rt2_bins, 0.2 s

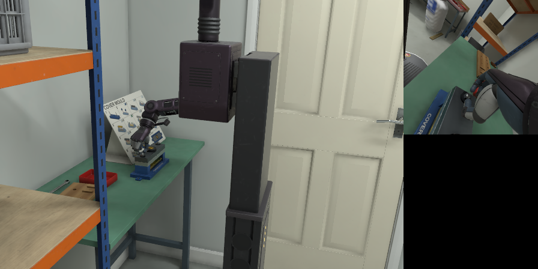R 395 -284 99, 0 3 -100, 19 98 3, 9, tips 14 24 91, 15 54 92, 5 37 62, -8 34 55, -18 32 50. Base. Camera -247 1107 663, 25 -92 -30, -96 -28 4

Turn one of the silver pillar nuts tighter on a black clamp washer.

0 128 128 124 133 127 131 227 128 128 128 128 128 128 128 128 128 128 128 128 128 128 128 128 128 128
